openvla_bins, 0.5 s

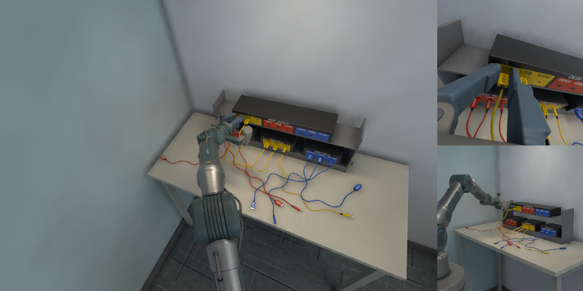R 95 -122 1053, 54 -46 71, 84 34 -42, 19. Base. Camera 945, -13 -63 -77

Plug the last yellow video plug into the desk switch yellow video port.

120 136 125 126 127 129 0 129 128 128
